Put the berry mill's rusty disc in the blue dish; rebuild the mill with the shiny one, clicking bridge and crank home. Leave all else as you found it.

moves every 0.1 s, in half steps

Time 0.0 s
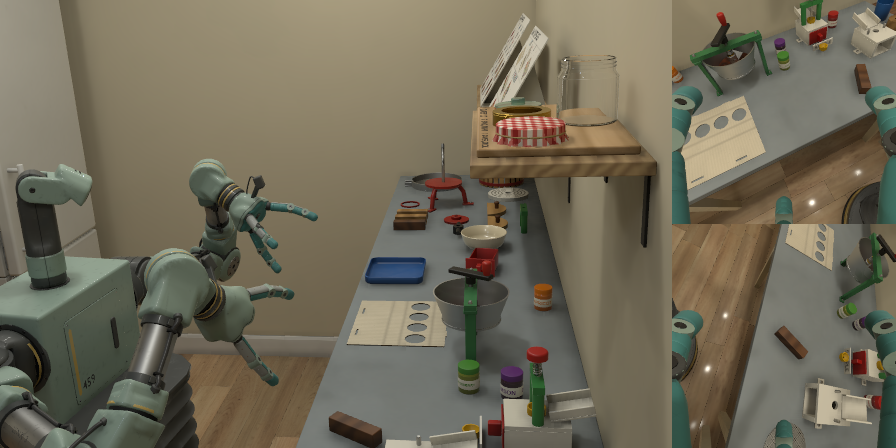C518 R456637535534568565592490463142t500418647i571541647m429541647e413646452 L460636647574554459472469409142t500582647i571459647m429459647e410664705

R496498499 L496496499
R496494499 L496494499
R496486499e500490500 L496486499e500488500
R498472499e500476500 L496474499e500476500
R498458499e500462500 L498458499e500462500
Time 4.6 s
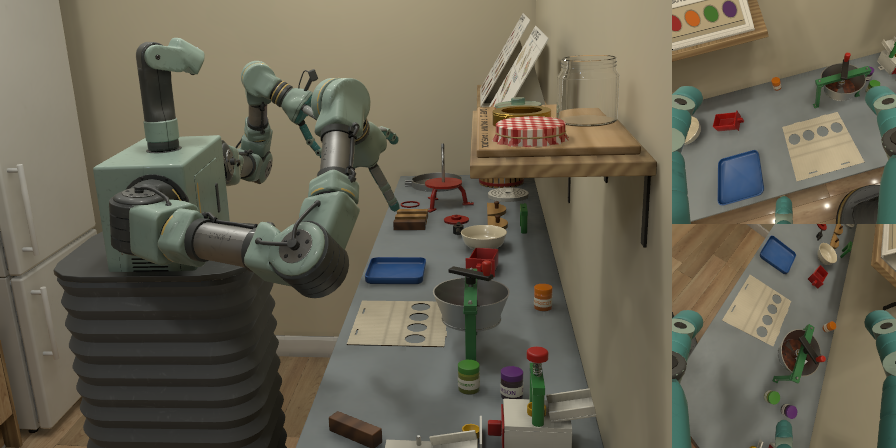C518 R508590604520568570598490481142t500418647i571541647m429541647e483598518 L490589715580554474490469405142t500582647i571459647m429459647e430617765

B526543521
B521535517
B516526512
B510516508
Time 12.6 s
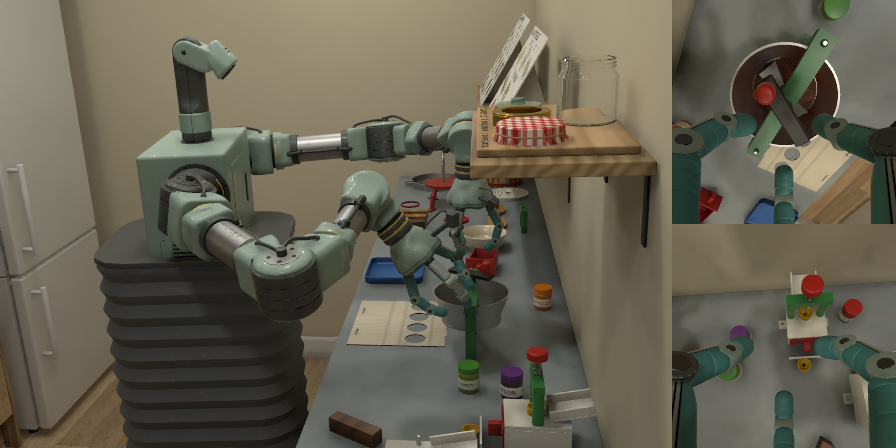C518 R541637564563577489444535425060t500462647i533519647m467519647e472604509 L558640636500600500437500422051t500534645i529484645m471484645e517592693

L500570510
L500574506t500504501
L498560504
L498540502t500495500i496502500m504502500
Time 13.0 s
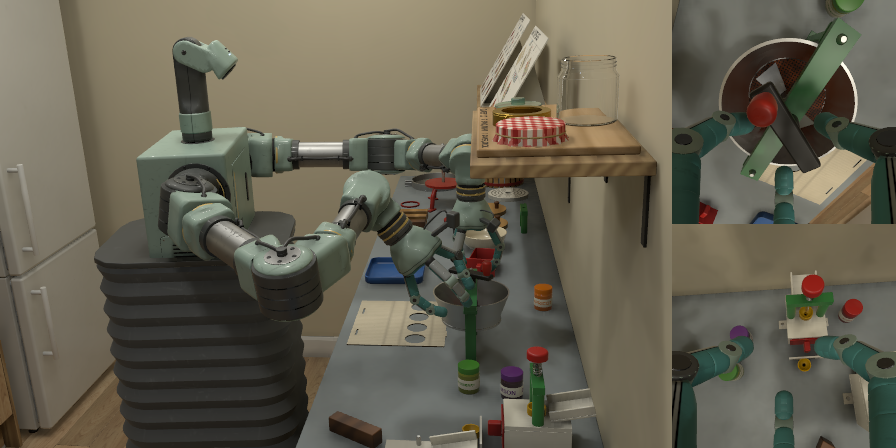C518 R541637564563577489444535425060t500462647i533519647m467519647e472604509 L559651637500600500437500422059t500538647i532482647m468482647e517600694

L496520502t500488500i490506500m510506500
L496508502t500488500i490506500m510506500
Lt500488500i490506500m510506500
Lt500488500i489506500m511506500
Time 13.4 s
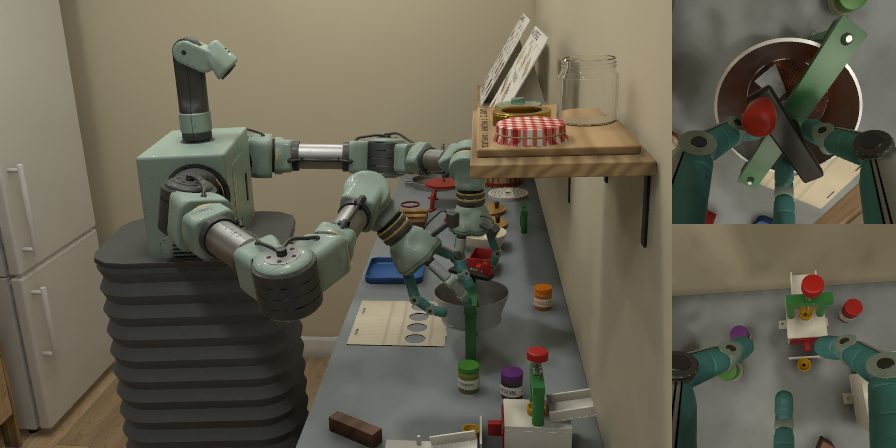C518 R541637564563577489444535425060t500462647i533519647m467519647e472604509 L558654637500600500437500422033t500524647i522488647m478487647e517602694

Lt500496499i494503498m506503498
Lt500485492i480512489m520512489
Lt500473483i469520475m531520475
Lt500467479i467522471m533522471
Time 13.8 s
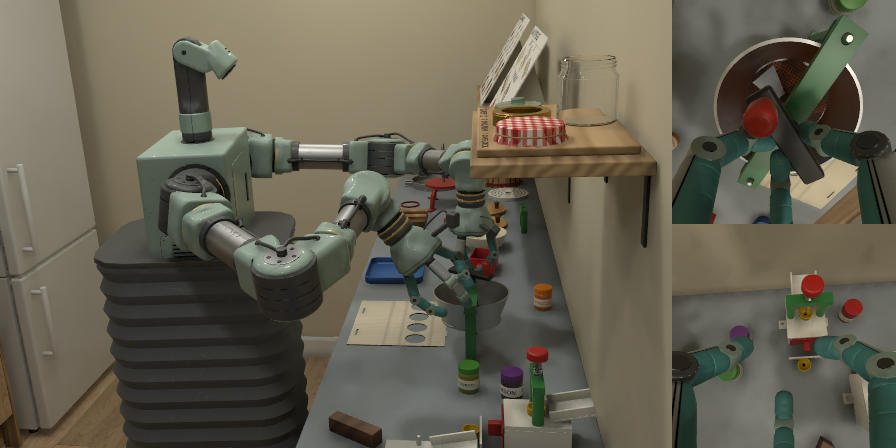C518 R541637564563577489444535425060t500462647i533519647m467519647e472604509 L558654637500600500437500422015t500522646i507490641m493490641e517602694

Lt500467479i476521478m524521478
Lt500465477i481521481m519521482
L498488504t500467479i481522482m518522482
L498482504i482523482m518523482
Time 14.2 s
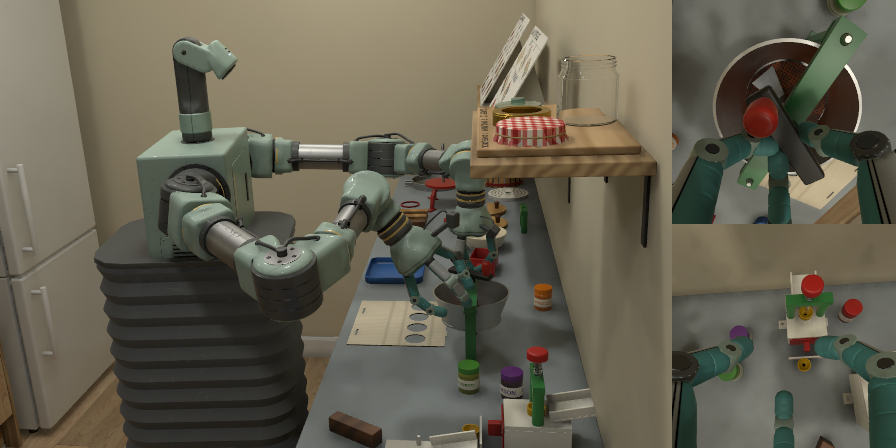C518 R541637564563577489444535425060t500462647i533519647m467519647e472604509 L558654637500600500437500422014t500521646i506490641m494490641e517602694

L498474504
R498496504 L496464502
R499498514502504502500 L494452502i475520476m524520477
R503500528506508506500 L496436502
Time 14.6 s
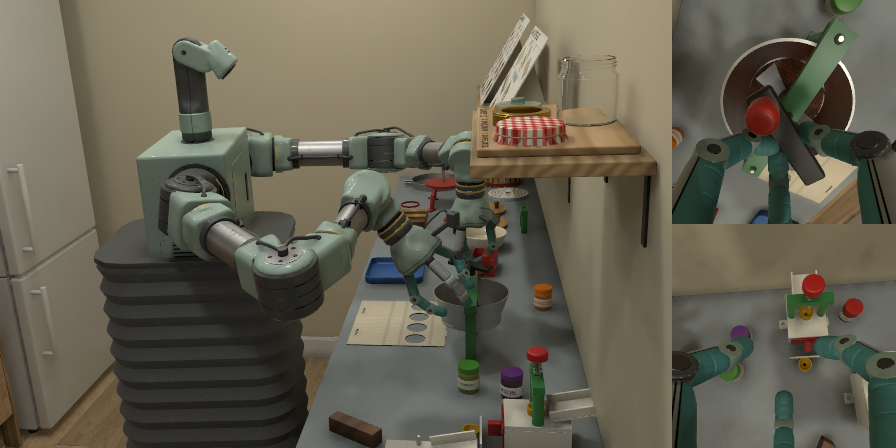C518 R541637565562577489443535426060t500462647i533519647m467519647e472604509 L558648637500600500437500422013t500522646i506491641m494491641e517599694

R510504552512514512500e556490540 L494426510502500496500e502458500
R515506575519522517500e572476553 L493428524502500494500
R518508595523528521500e587466573 L486442559505500486500
R520508607525532523500e589464582 L480456593505500482500
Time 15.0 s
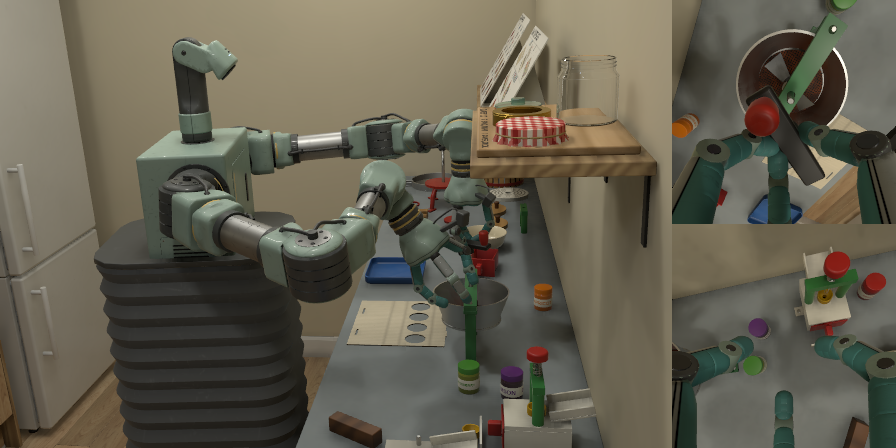C518 R544639574555583490433537435060t500462647i533519647m467519647e483600517 L558638640504600501437503422013t500522646i506491641m494491641e517592698

R521510611525534523500e588464593 L473474621507500476500
R521510613523536525500e580476595 L469488635509500476500
R521510611521538525500 L468496637509500474500e463490636
R518512609521538525500e570498603 L468500637509500474500e455490632
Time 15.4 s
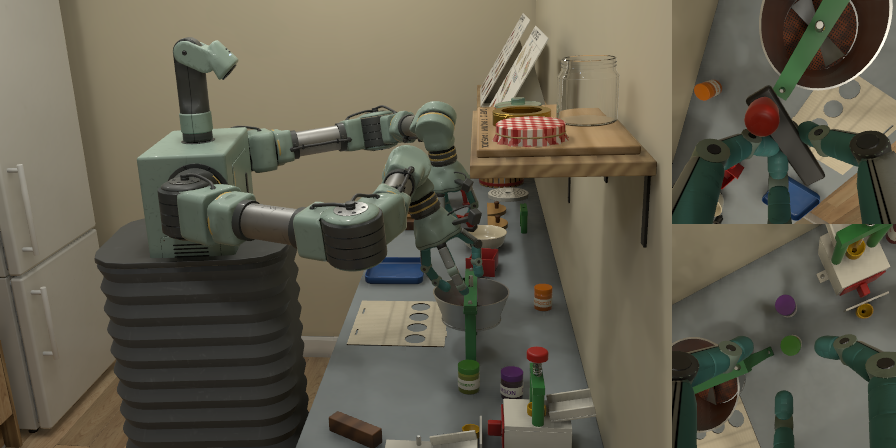C518 R547641593541591492417533456060t500462647i533519647m467519647e497595533 L554636661518598506439516423013t500522646i506491641m494491641e513591720

R520512609519538525500e560498606 L467504635509500474500e447498630
R520512607519538525500 L467504635509500476500
R522510609517538525500 L467502635509500476500
R520514609515540525500 L469502635509498474500
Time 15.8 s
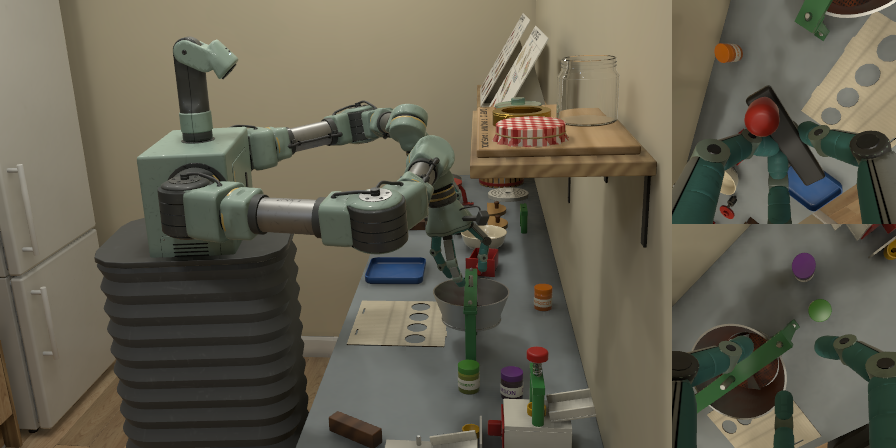C518 R551644611525597495405524479060t500462647i533519647m467519647e506595550 L550636684533594511442529424013t500522646i506491641m494491641e503590742

R520518609513540525500 L469502635509498474500
R520522605511540526500 L469502635509500474500
R518534597511540526500 L469502633509500474500
R517544583509536524500 L469504631511500476500
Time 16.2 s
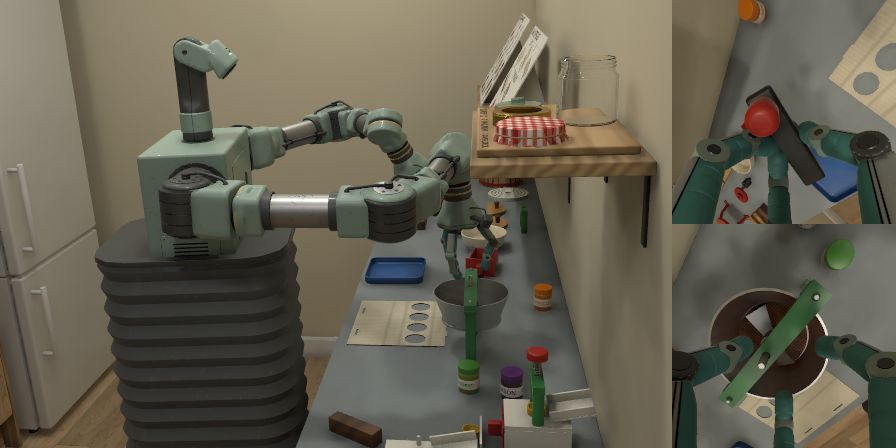C518 R554649631507600498400507505060t500462647i533519647m467519647e512598570 L545637710548586516449542425013t500521646i506491641m494491641e488592761

R510560556507528518500 L469504625511500476500e389528587
R505570528502518512500 L473502615509500478500
R500566506 L478500589507500482500
R498548498 L484498561505498486500
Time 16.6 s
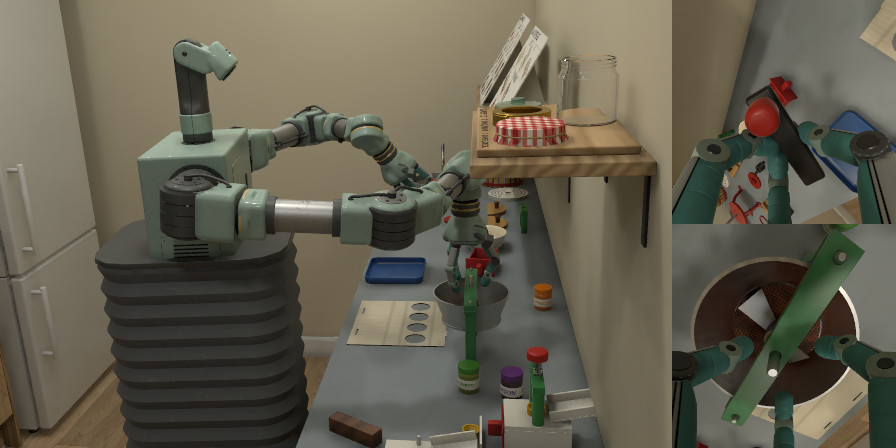C518 R555660636499600499401500516060t500462647i533519647m467519647e513605580 L541638729558579520454552428013t500522646i506491641m494491641e469596774

R498524496 L491496530
hold
hold
L498498500500500500500
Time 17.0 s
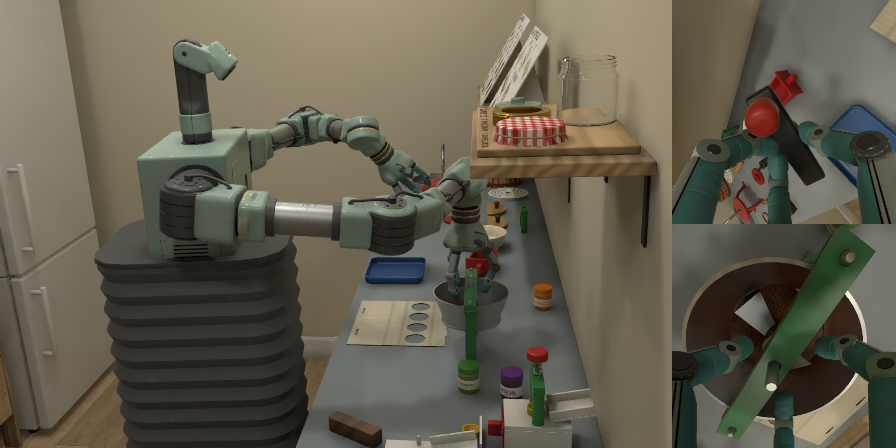C518 R556663636500600499401500516060t500462647i533519647m467519647e512608581 L541638731560577521456554428013t500522646i506491641m494491641e465597776

hold
hold
hold
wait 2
R498498494 L498494494
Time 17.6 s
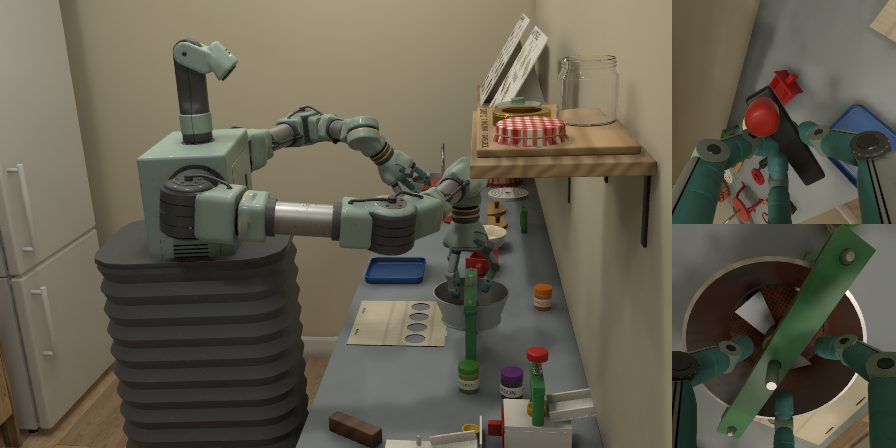C518 R556662636500600499401500516060t500462647i533519647m467519647e512607581 L541638732560577521456554428013t500522646i506491641m494491641e465597776

R496498492 L498494492
hold
hold
hold
hold
